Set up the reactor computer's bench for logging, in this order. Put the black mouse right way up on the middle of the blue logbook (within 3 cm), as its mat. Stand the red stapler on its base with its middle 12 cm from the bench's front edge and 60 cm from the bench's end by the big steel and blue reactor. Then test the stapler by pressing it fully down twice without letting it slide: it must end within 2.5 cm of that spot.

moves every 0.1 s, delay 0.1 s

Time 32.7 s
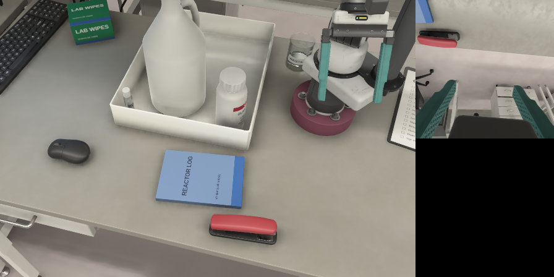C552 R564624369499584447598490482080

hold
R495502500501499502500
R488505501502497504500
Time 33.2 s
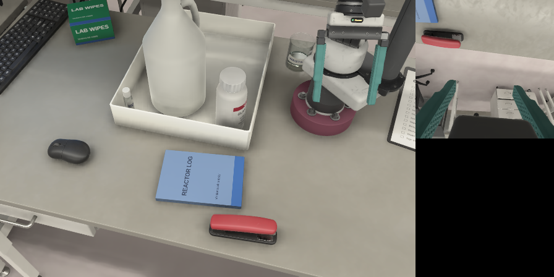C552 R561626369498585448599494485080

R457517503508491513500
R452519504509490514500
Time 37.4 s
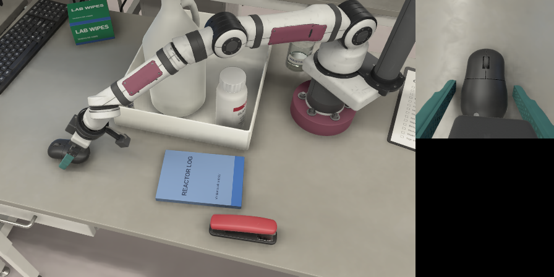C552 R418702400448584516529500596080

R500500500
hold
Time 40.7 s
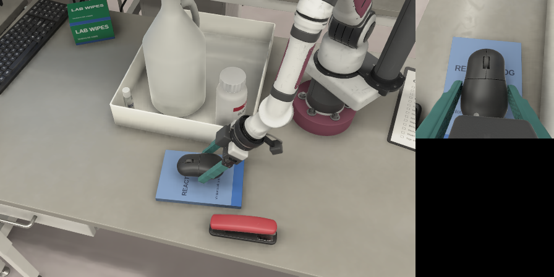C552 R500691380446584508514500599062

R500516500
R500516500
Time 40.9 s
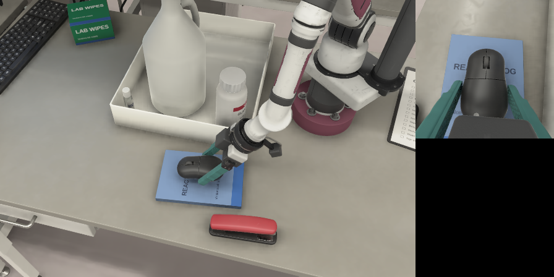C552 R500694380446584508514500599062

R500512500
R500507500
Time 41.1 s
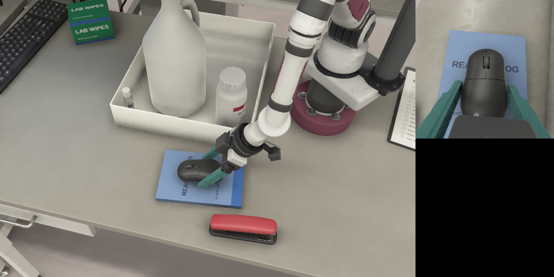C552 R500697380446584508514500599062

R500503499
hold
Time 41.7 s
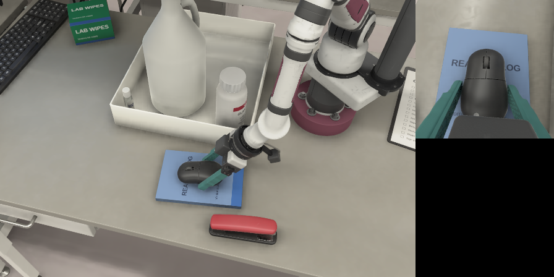C552 R500698379446584508514500599062

hold
hold
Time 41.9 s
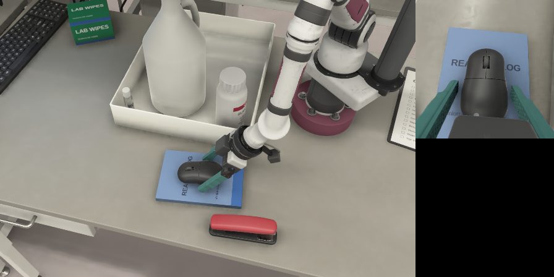C552 R500698379446584508514500599079

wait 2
R503492500
R506483499
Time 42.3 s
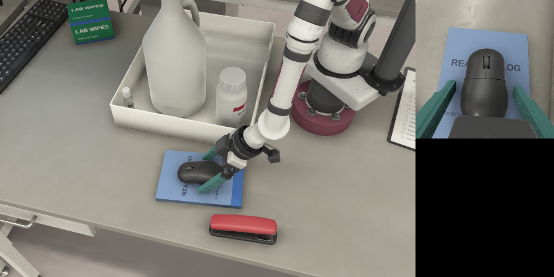C552 R500698379446584508514500599080

R511475493
R514471486499500500500
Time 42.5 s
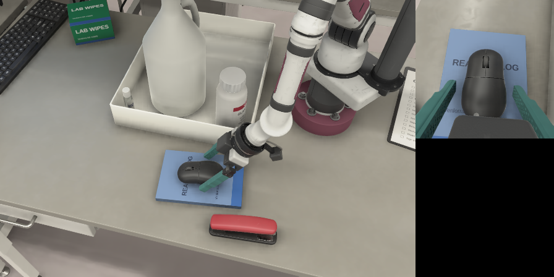C552 R502695379446584508514500599080

R517472474499501500500
R520476463499501500484
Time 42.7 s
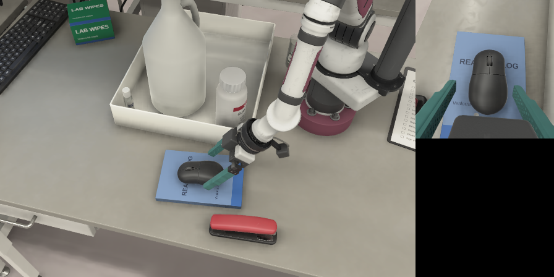C552 R504689376446584507514500599080

R522483455499501500500
R522488452499502499500
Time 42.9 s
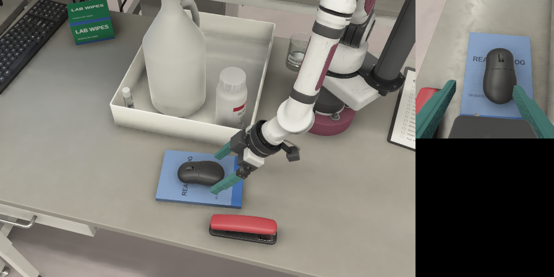C552 R508684369446584507515501599080

R522493453500502497500
R521497458500502497500
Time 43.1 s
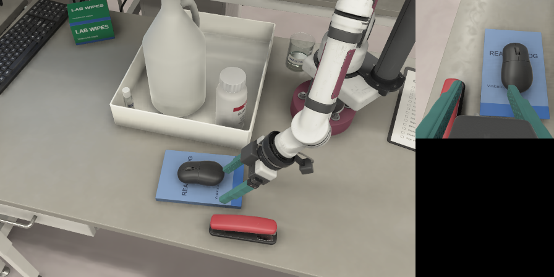C552 R512681359446584508516501599064

R515503469500502497500
R508507481500501498500
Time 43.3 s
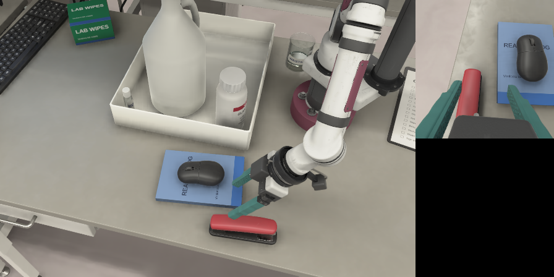C552 R517680350448585509518501598064

R503506491
hold
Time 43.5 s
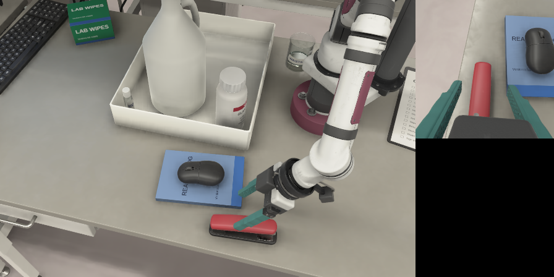C552 R519681346449586510519500598064

R500501500
hold
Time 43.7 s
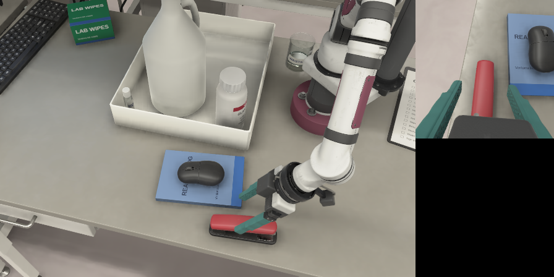C552 R519682345449586510519500598064

R500501500
R500506500
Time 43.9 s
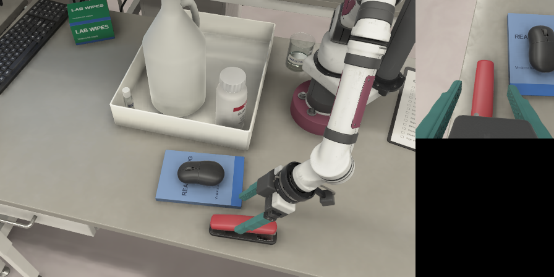C552 R519682345449586509518500598064

R499514500
R498523500
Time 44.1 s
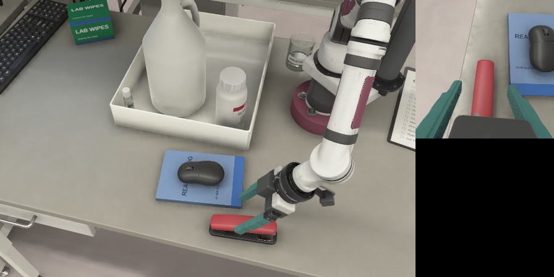C552 R519683345449586509518500598064

R498528500
R499528500
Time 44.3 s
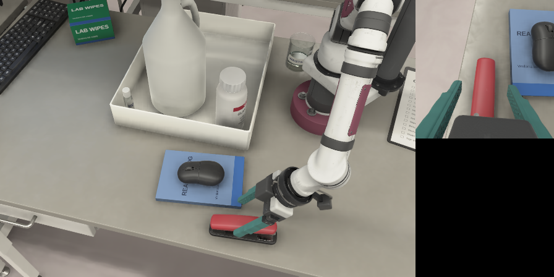C552 R518688345449586510519500598064

R499525500
R499519500
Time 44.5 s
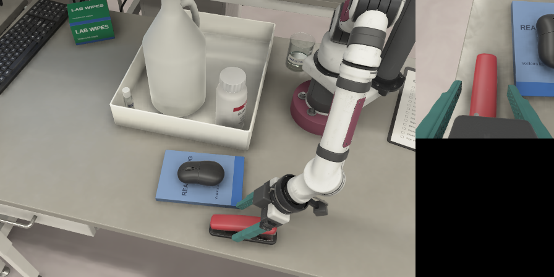C552 R518694345449586510519500598064

R499513500
R500507500
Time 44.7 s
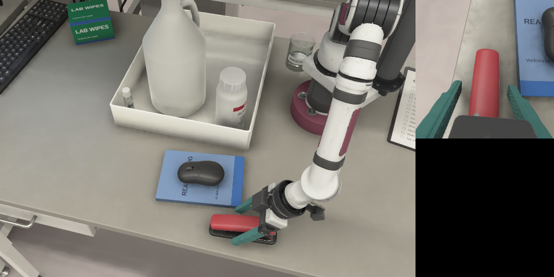C552 R518698345449586510519500598064

hold
hold
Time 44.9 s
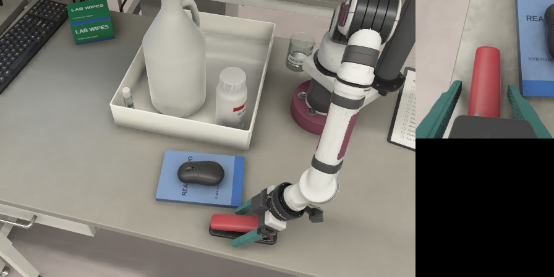C552 R518700345449586510519500598064

R500499500500500500460
hold
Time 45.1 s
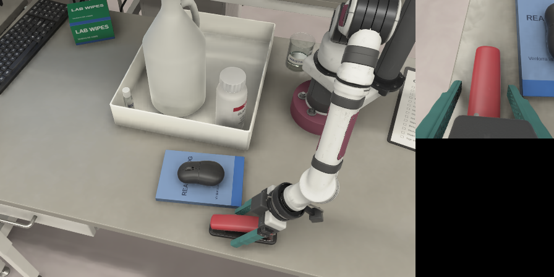C552 R518700345449586509519500598064

hold
hold
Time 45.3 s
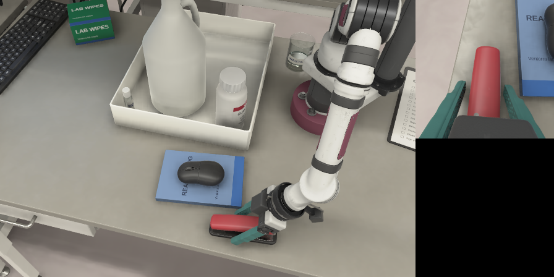C552 R518700345449586509519500598046

hold
hold
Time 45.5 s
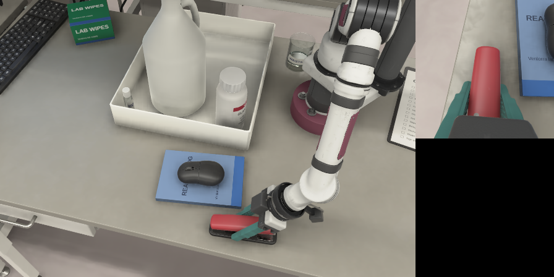C552 R518700345449586509519500598035

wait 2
R501491500
R499481500
R486474505500499500500
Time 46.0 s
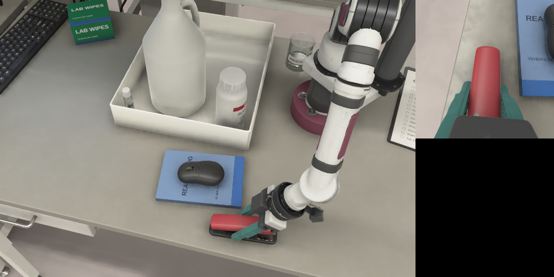C552 R518698346449586509518500598035

R470473510
R457477515501499500500
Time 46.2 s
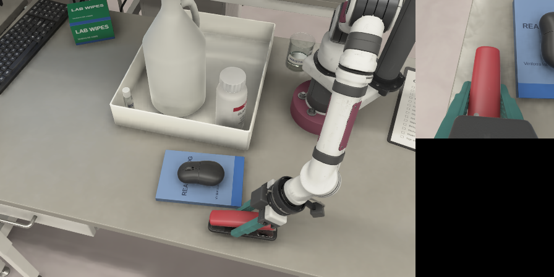C552 R516693346449586509518500598035

R450482517501499500500
R447486519
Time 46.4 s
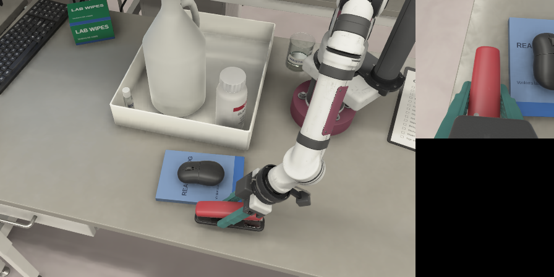C552 R507688349450586509517500599035

R446488519
R446490520500499501500
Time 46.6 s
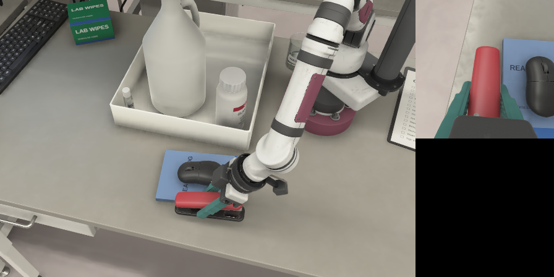C552 R497686353451587508516500599035

R446491521
R447492522500499501500
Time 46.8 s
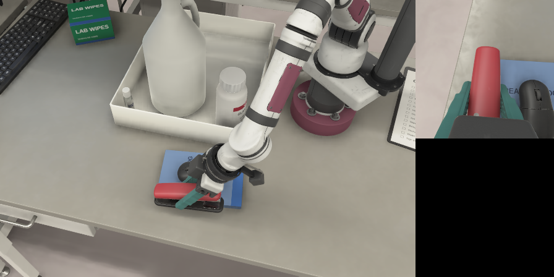C552 R486684358451587508516500599035

R447494523500499502500
R448499526500498502500
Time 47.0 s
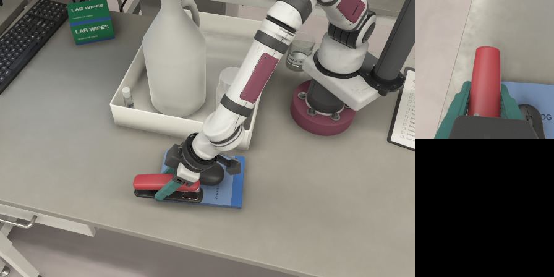C552 R475682363451587508515500599035

R450505529
R457513530500498501500
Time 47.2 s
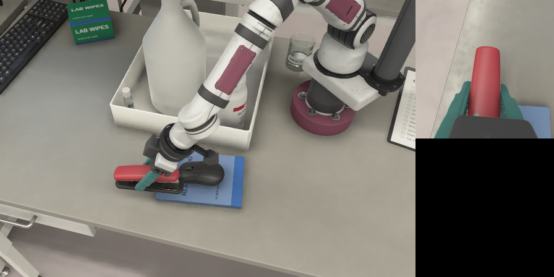C552 R464682368450586507514500599035

R464518527
R476520519501499501500
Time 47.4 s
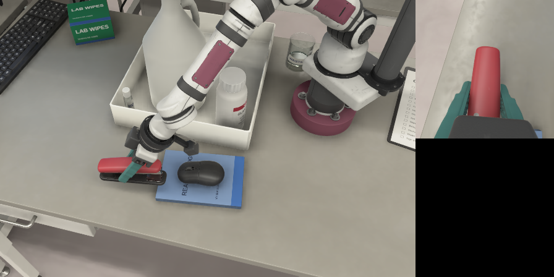C552 R455684375450586506512500599035

R488518510
R496511504
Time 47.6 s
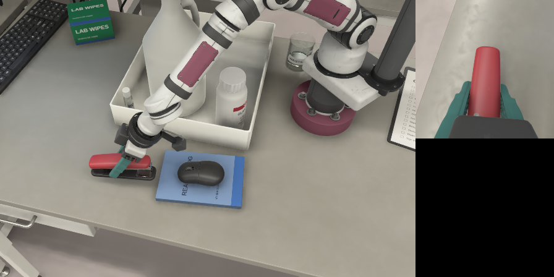C552 R450689379449586506512500599035

R499504501
hold
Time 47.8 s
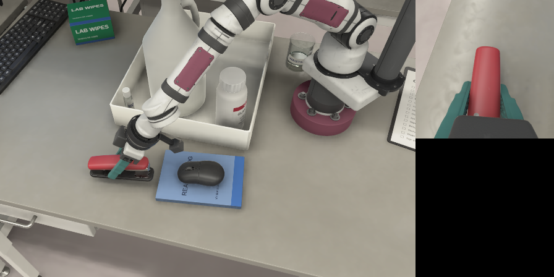C552 R449691380449586506512500599035

hold
R500506499
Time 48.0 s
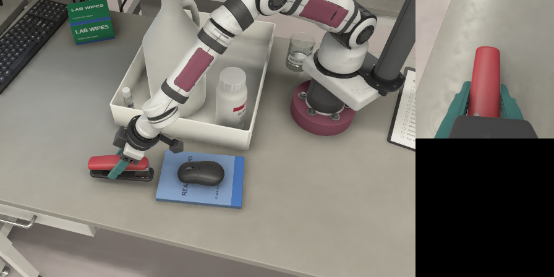C552 R449692380449586506512500599035

R500512499
R500516500
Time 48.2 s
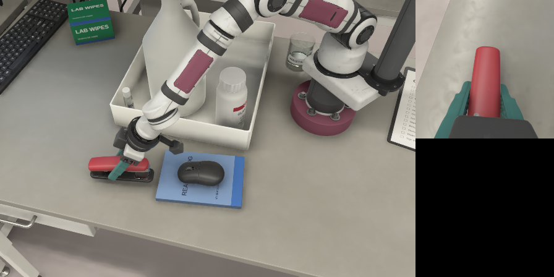C552 R449693380449586506512499599035

R500515500
R501512500
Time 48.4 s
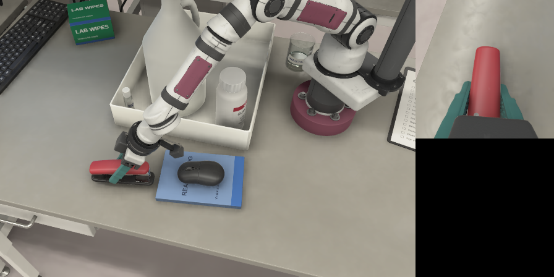C552 R449697380449586506512499599035

R501507500
hold
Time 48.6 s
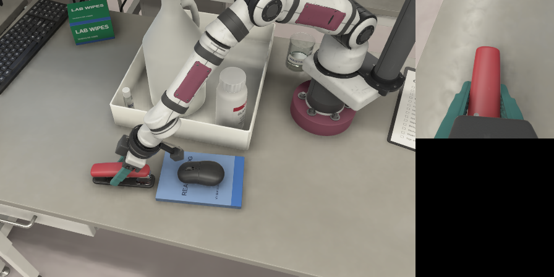C552 R449699380449586506512500599035

R500501500
hold
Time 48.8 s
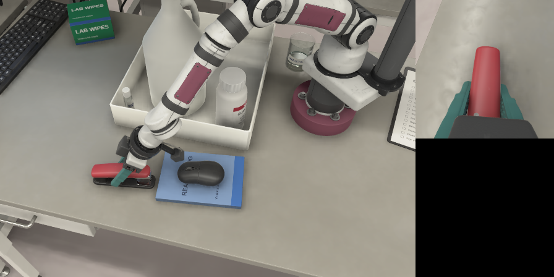C552 R449700380449586506512500599035

hold
R500500500500500500519
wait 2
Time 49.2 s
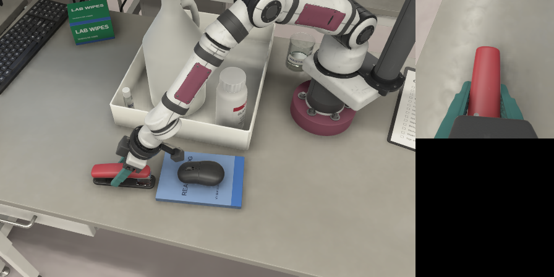C552 R449700380449586506512500599040

hold
hold
